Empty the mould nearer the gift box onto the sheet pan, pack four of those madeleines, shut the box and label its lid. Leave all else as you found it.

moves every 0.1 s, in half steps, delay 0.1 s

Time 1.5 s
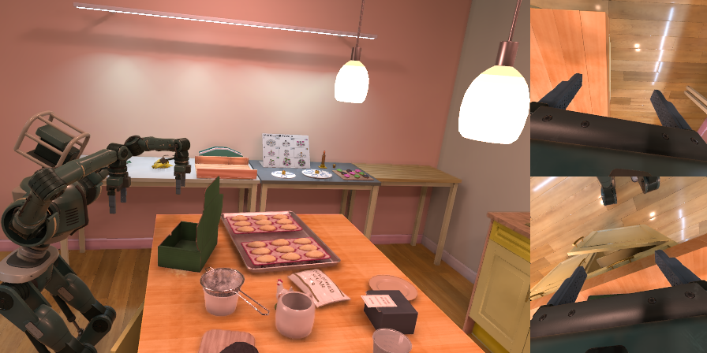C516 R369648609501600500498500600110e341606540 L411658701500600500498500600110e346616737

hold
R500496500 L500496500
R500488500e500488500 L500488500e500488500
R500476500e500474500 L500474500e500474500
R500464500e500464500 L500464500e500464500
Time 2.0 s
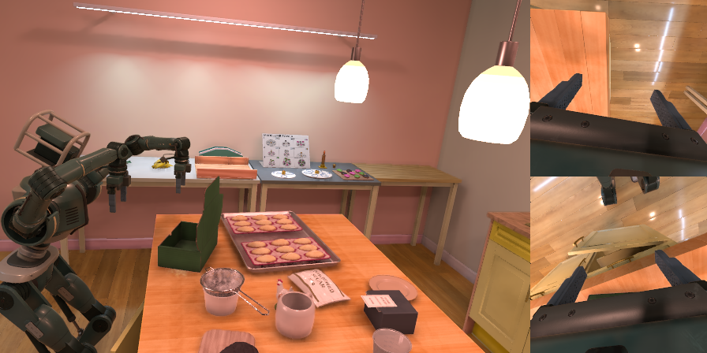C516 R369646609500600500498500600110e341605540 L411656701500600500498500600110e346615737

R500454500e500460500 L500456500e500460497
R500452500e500458503 L500452500e500458497
R500458500e500460500 L499456498e500458500
R500458500e500458500 L499458498e500458500
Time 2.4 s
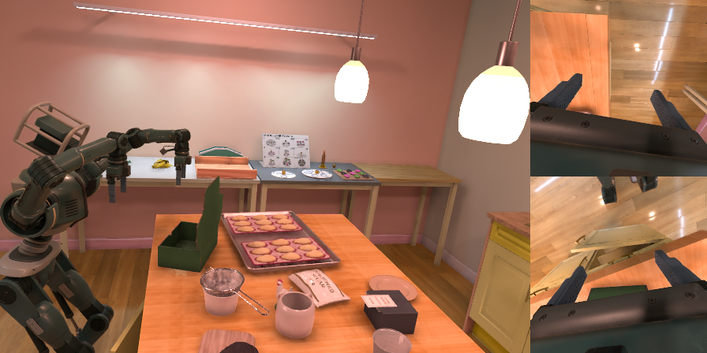C516 R369636609501600500498500600110e341597540 L411646701500600500498500600110e346606736

R500458500e500458500 L500458500e500458500
R498458501e500458500 L501458502e500460500
R500460500e500460500 L500460500e500460500
R500460500e500460500 L500460500e500460500
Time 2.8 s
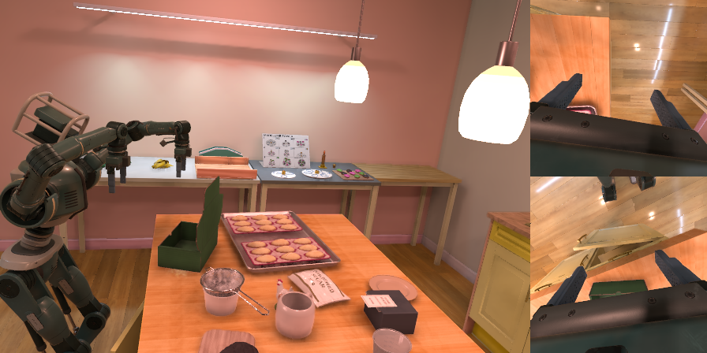C516 R369627609501600500498500600110e341587541 L411636701500600500498500600110e346597736

R500460500e500460500 L500460500e500460500
R500460500e500460500 L500462500e500460500
R500462500e500460500 L500464500e500460500
R500464500e500460500 L500462500e500460500
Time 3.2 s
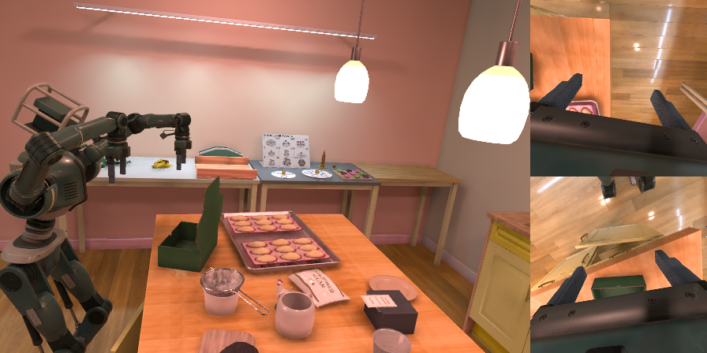C516 R369618609501600500498500600110e341578541 L411628701500600500498500600110e346588736

R500462500e500460500 L500460500e500460500
R500460500e500460500 L500460500e500460500
R500464500e502462499 L500464500e501462502
R500474500e502464496 L500474500e501466504
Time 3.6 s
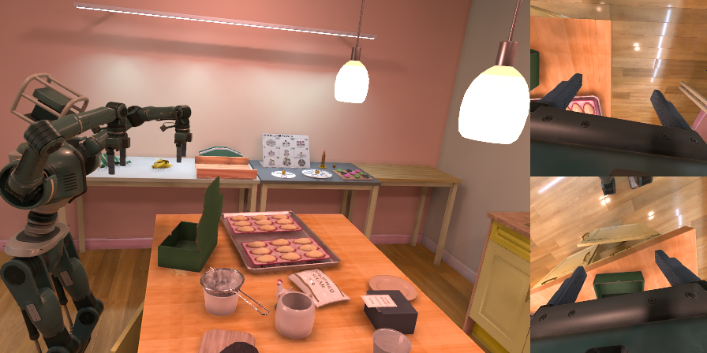C516 R369609609501600500498500600110e341570541 L411619701500600500498500600110e346579736

R500488500 L500488500e500480503
hold
hold
hold
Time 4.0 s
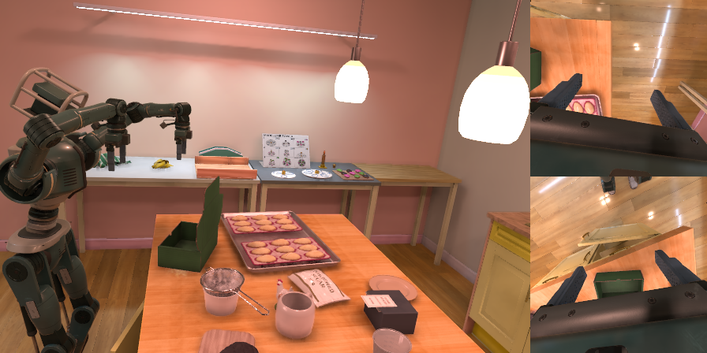C516 R369607609500600500498500600110e341565540 L411617701500600500498500600110e346575737

hold
R501500502500502500460 L500502500500498500460
R511514505503514498460 L498512497498486497460
R523532508507528493460 L495524493493472493460
R527538510509534491460 L495530493491468491462
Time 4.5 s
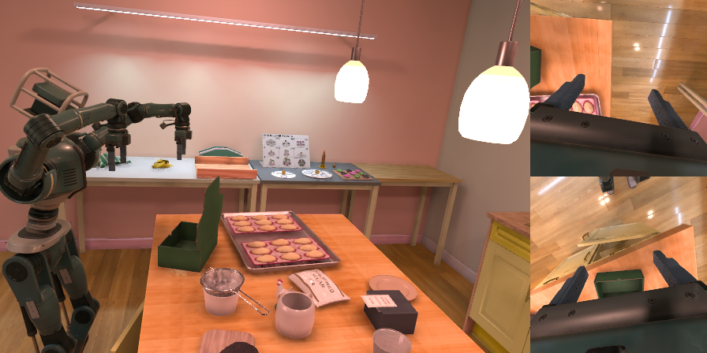C516 R370608610501600501503499600100e341565540 L411618701501600500494500600097e346575738

R527538510509534491500 L495532493491468491500
R526538509509534491500e499500498 L495530493491466491500
R526536509509534491500e497498500 L495528493491466491500
R527536510509532491500e501500502 L494528492491468491500
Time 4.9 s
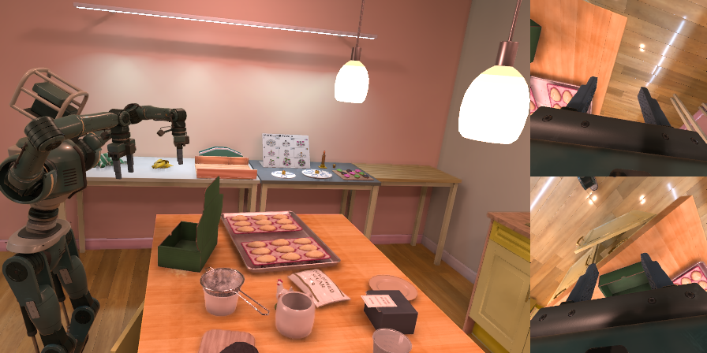C516 R376617612509599506528492596064e342566539 L410625699509599494470508595061e342577743

R527536510509532491500 L495530493491468491500
R526536509509534491500 L497530492491466491500
R526536509509534491500 L495530493491466491500
R526538509509534491500 L495530493491468494500
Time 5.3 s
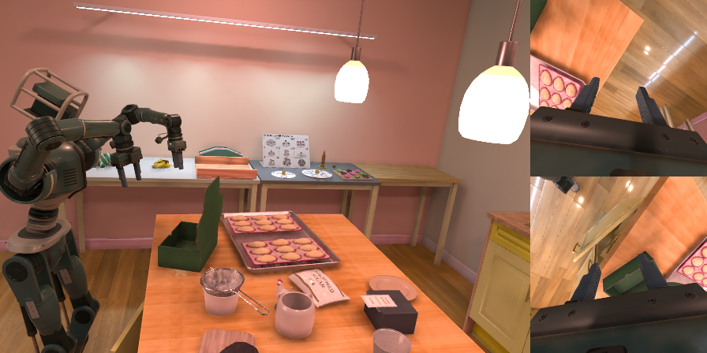C516 R382625614517598510551483585060e343567540 L409631697517598491448517583059e339579747

R526538509509534491500 L497530495491468494500e493518517
R527536510509532491500 L497530495491468491500
R527536510507532493500e508490521 L497528495491466491500
R527536508507534493500 L495528493491466491500
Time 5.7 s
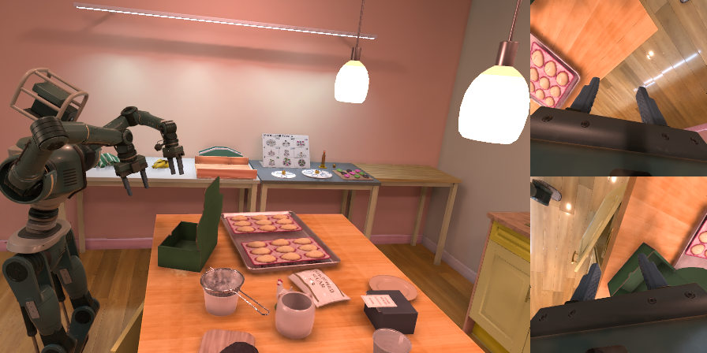C516 R388633616526596511569474568060e345566542 L408638696525596490430525567059e337582751

R526536506507534490500 L494530495491468491500e496516512
R525536507509534491500 L495530496491468491500e499524513
R526536509509534491500 L497530495491466491500e501518509
R527536508509534491500 L497530495493466493500
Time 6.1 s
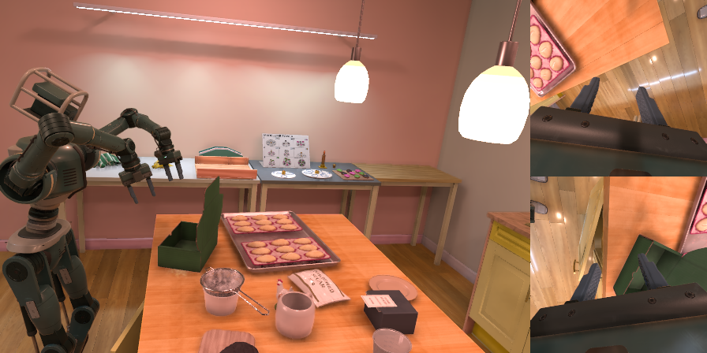C516 R394642618534594509582466546060e347565548 L407645695534594491418534545059e336585753

R526536506509534491500e522506528 L495530496491466491500e503514505
R526536506509534491500e528518522 L495530496491466491500e505522507
R526538506509534491500e528518526 L495528496491468491500e508518504
R526536506509534491500e530520525 L495528496491468491500
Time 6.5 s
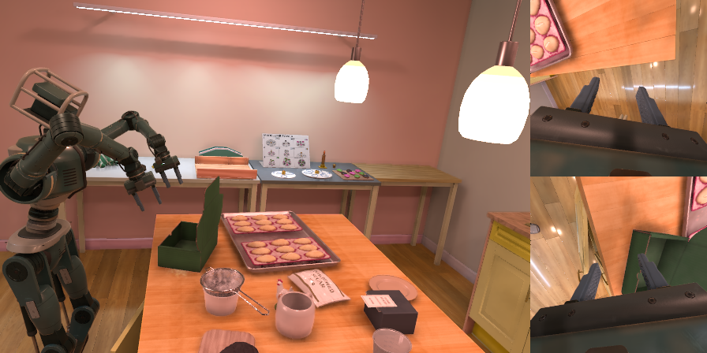C516 R400650620541591505588459522060e352566555 L406651693542591495412542521059e337588754

R525532507506530491500e531526520 L495528496493468493500
R515520504504518495500 L498518497497480495500
R504508499503508498500
R499500498502502499500
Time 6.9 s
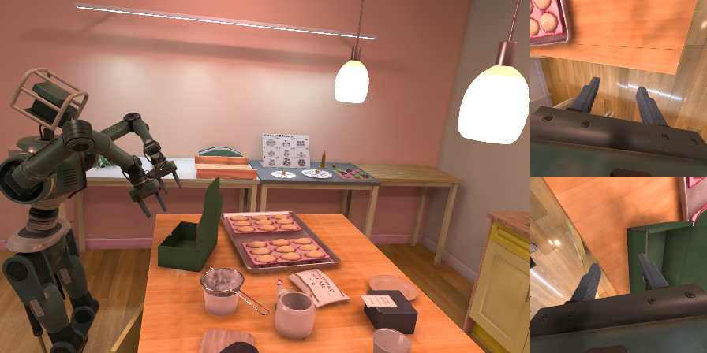C516 R405657621547588500588453501060e358570559 L405657693547588500412547500059e339590754

hold
hold
B502503506
B507508516
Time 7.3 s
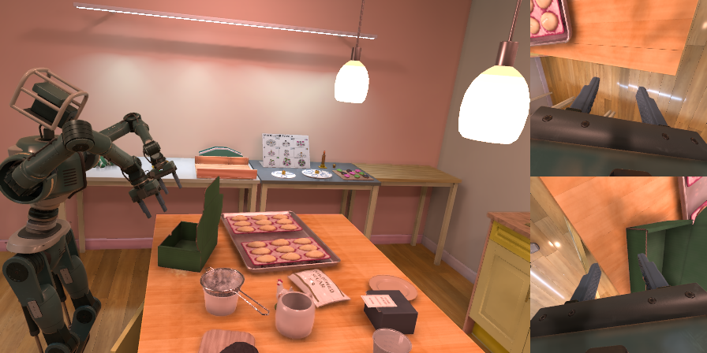C516 R405657621547588500588453500060e358570559 L405657693547588500412547500059e339590754

B512513528
B516518539
B519523549
R500500503 B522528558
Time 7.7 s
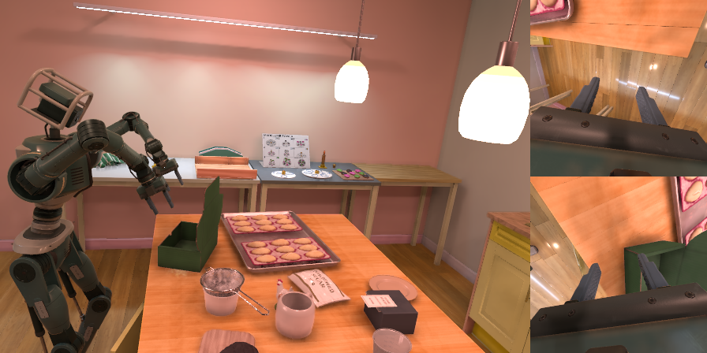C516 R410657635547588504588453507060e368570570 L404657707547588504412547493059e334590763

B525532565
B527534570
B528536574
B529537576
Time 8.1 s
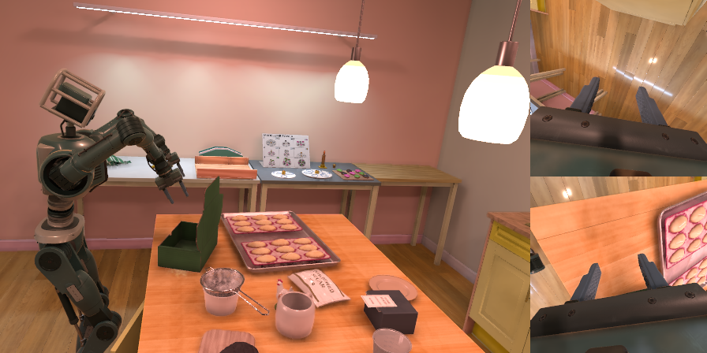C516 R418657674545588513585453524060e389570601 L398657743545588513415547476059e318590784

B529537577
L498500501 B528536575
B527535572
B526533567
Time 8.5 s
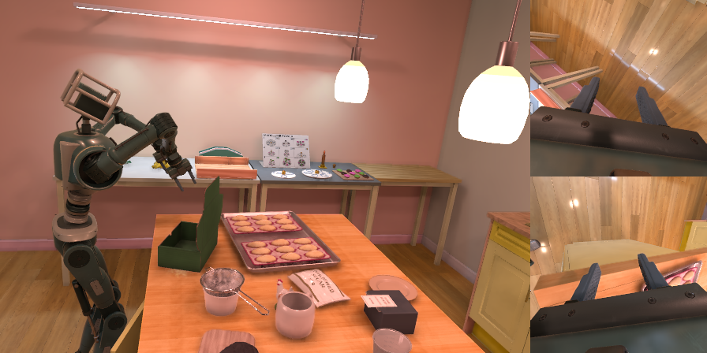C516 R417657721541588523577453543060e406570644 L382657783541588523423547457059e295590804

B524529561
B520525553
L500498497500500500500 B516521544
B513516533
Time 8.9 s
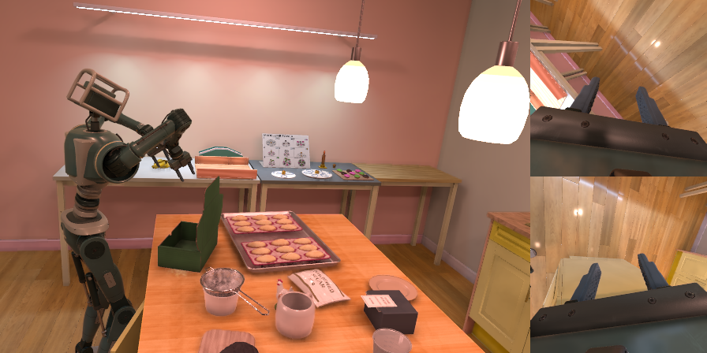C516 R409657758536588530568453557060e413570680 L362657813536588530432547443059e272590817

B509510522
B504504510
B502501500
B505503492
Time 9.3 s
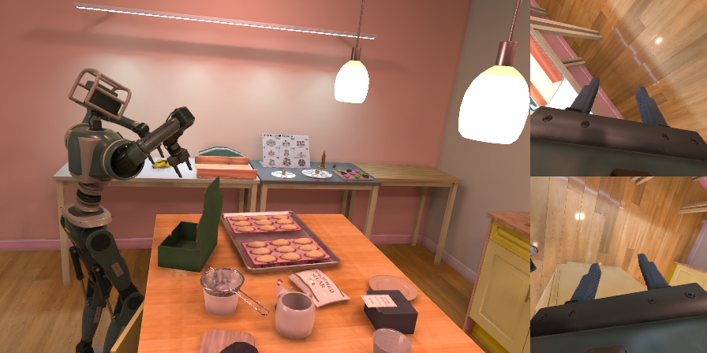C516 R403657772534588533563453562060e413570694 L353657823534588532437547438059e263590820

B510506485
B515509478
B520512472
B525515466
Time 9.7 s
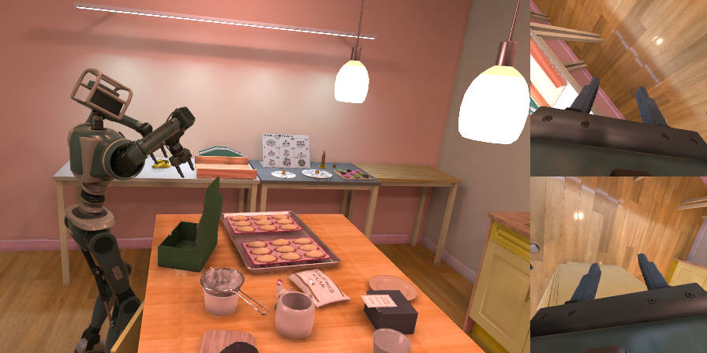C516 R407656771535588532566453559060e414570694 L359656825535588531434547441059e270590826

B529517459
B533519453
B537521447
B540523442
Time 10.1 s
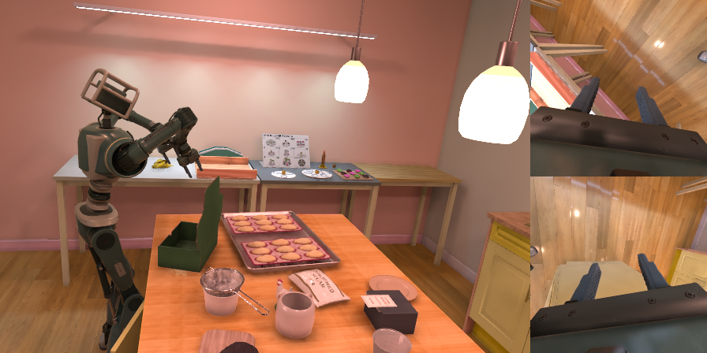C516 R419656772539588527572453550060e416570695 L378656831539588527428547450059e289590844

B544525437
B547526433
B550527429
B552528426
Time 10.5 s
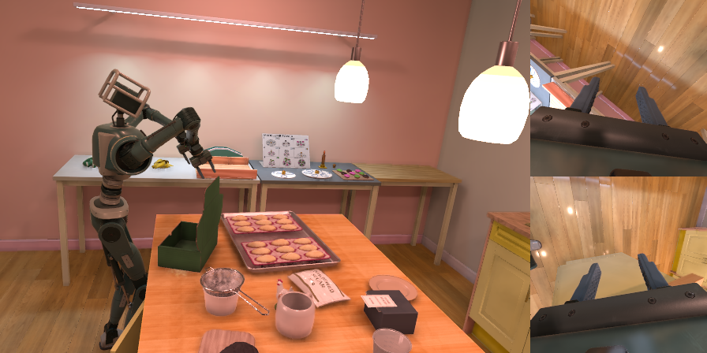C516 R438656771543588519581453536060e420570695 L409656837543588519419547464059e324590866

B555529423
B556530421
B557531419
B558531418
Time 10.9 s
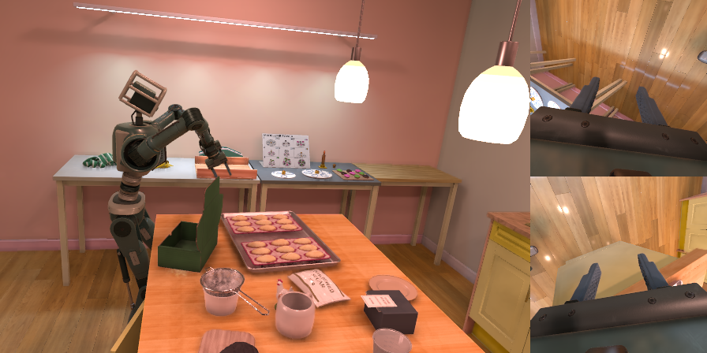C516 R460656764546588509587453516060e425570694 L447656835546588508413547484059e371590883

B559532417
B559532417
B559531417
B558530418
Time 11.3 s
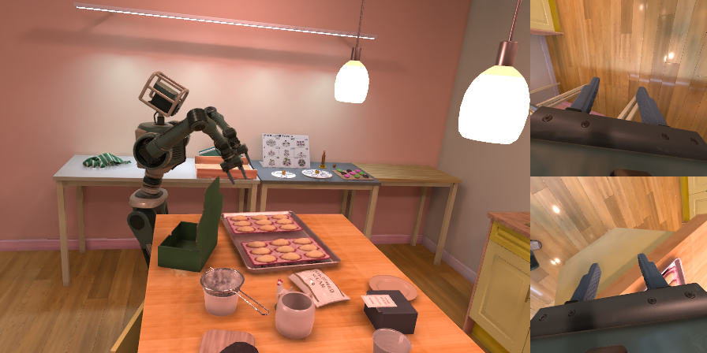C516 R481657751547588497588453493060e430570693 L487656823547588496412547507059e426590889

B556530420
B554530423
B553529426
B550527429
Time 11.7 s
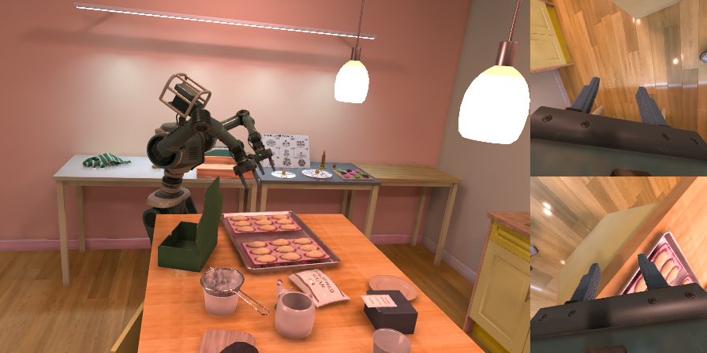C516 R498657734545588485584453472060e434570690 L521656802544588485416547528059e478590880

B547526433
B544525436
B541523441
B537521447
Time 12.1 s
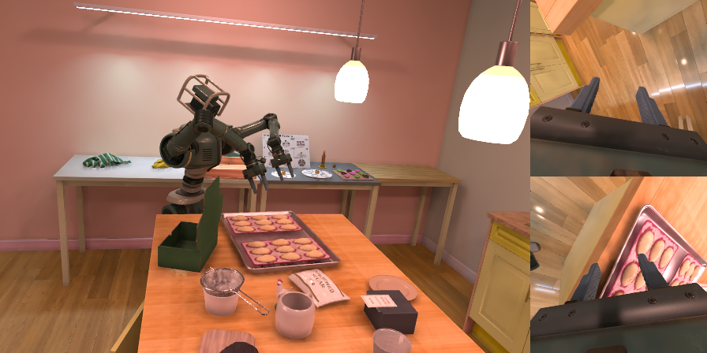C516 R509657716541588476576453455060e437570686 L546657778540588476424547545059e520590864

B533519453
B529517458
B525514464
B520512471
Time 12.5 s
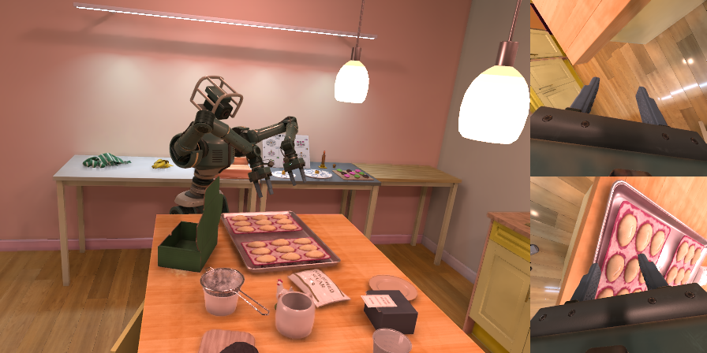C516 R514657702537588470568453444060e439570684 L560657758536588470432547556059e547590847

B515510478
B511507484
B506504491
B502502495
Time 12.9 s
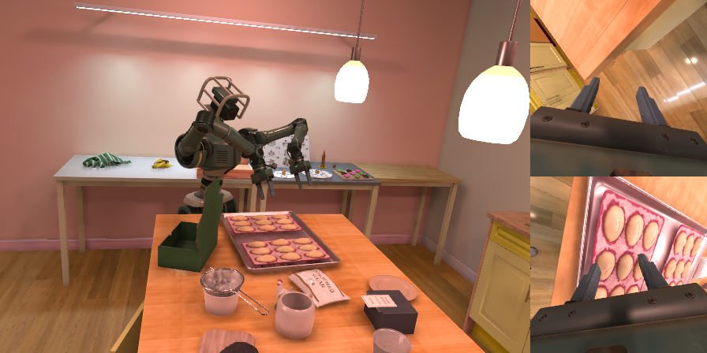C516 R516657695534588468564453439060e439570682 L566657747534588468436547561059e559590837

B498504489
B496509476
B495515462
B494520449
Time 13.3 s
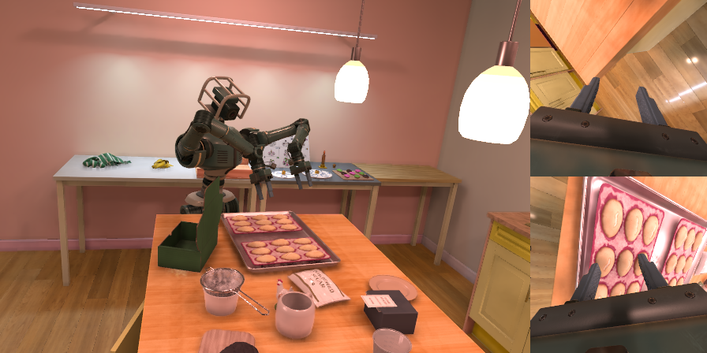C516 R513657694533588466562453437060e436570684 L565656744533588466439547563059e563590834

B492524439
B491527432
B491529429
B492529428
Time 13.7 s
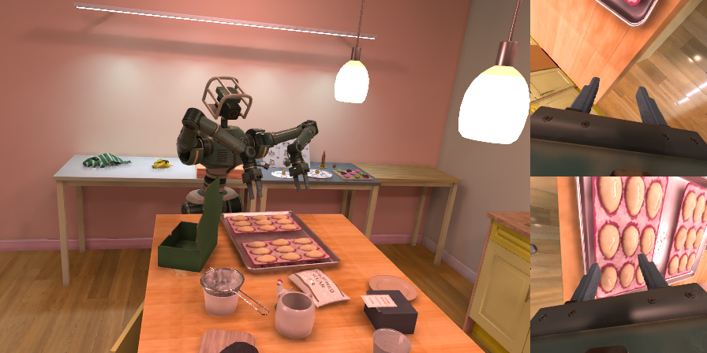C516 R500657692527588461549453427060e423570696 L560656732526588461451547573059e574590821

B492527431
B492525436
B493522444
B494518454
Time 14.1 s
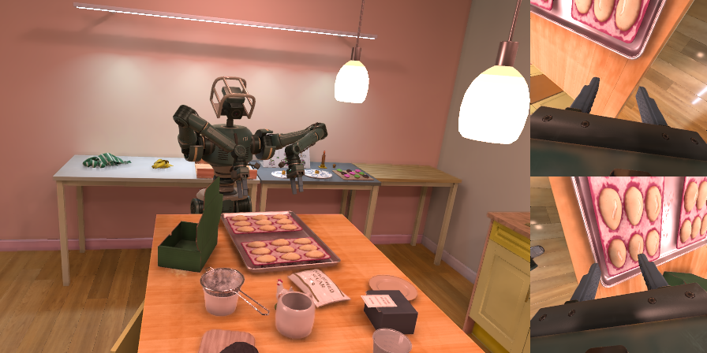C516 R485657693518588456533453418060e410570713 L552656719517588456467547582059e584590803

B496513467
B498507481
hold
hold
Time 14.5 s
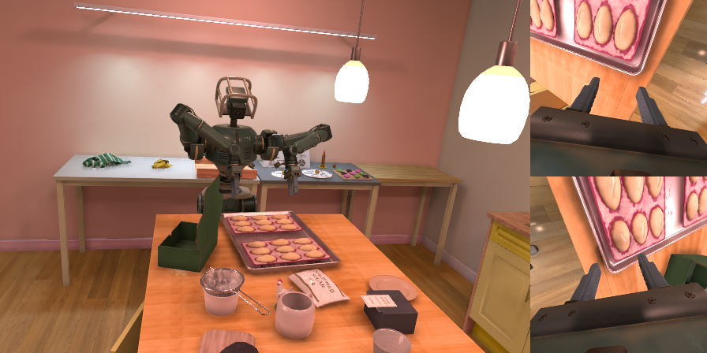C516 R477656694513588455524453415060e405570723 L546656714512588455476547585059e587590793

hold
hold
R495518486503500500500 L498518490503500500500
R490536473504498502500e490536475 L492536479
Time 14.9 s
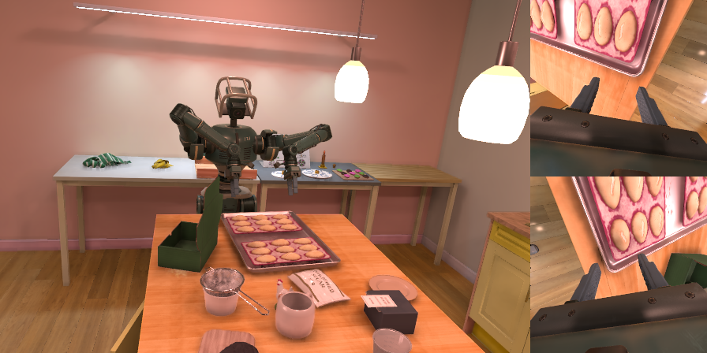C516 R477657694513588455524453415060e405570723 L546656714512588455476547585059e587590793

R489544464504498502500e485550469 L489544471504500502500
R489542464504498502500e486546473 L489542471504500502500
R489540466503498500500e485546476 L490540475506500501500
R490540468504498499500e484548477 L490540475
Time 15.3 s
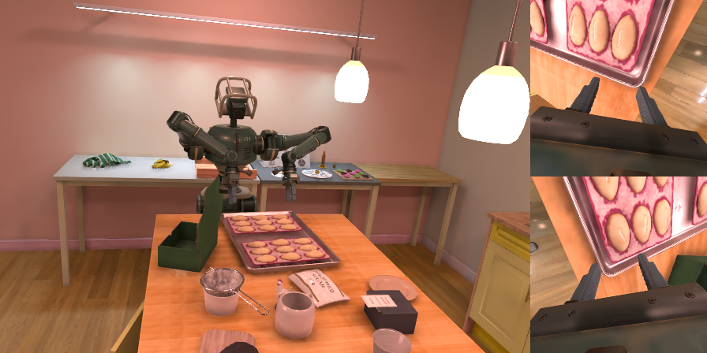C516 R475665687512590458526456414060e402579717 L544665708512590457476544586059e585592785

R489542466506498501500e489544481 L492542474503498500500
R490540468504498502500 L493538476504498502500
R495524482 L495524486
R498506494
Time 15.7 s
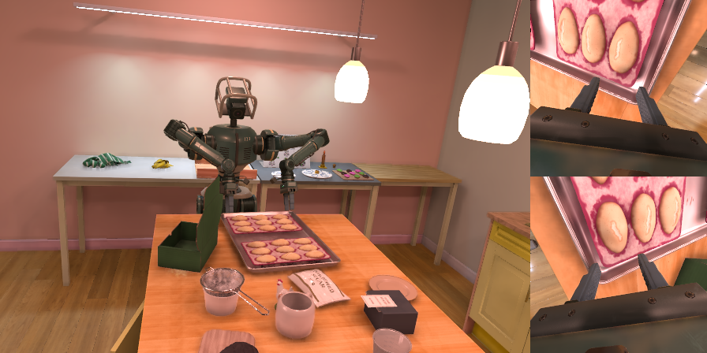C516 R473674680512591461527459413060e400589713 L542674703511591461475541588059e581595777

hold
hold
R502510503 L499512496
R505518507497500500500e501520492 L500522493499502498500
